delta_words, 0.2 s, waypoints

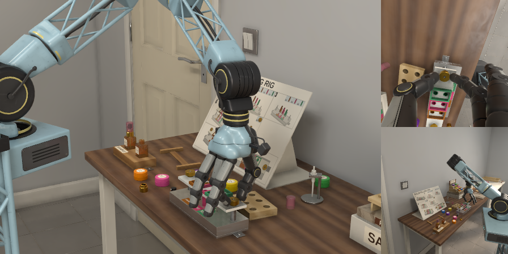R 101 557 1259, -1 100 -2, -80 -2 -60, 22, tips 0 -24 175, 30 100 174, 0 22 178, -30 95 176. Base. Camera 1452, 0 30 96, 100 0 0

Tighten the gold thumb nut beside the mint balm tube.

R right 0 tipaway 1 cw 22 close 16t500507498i500500500m500487496r500500500
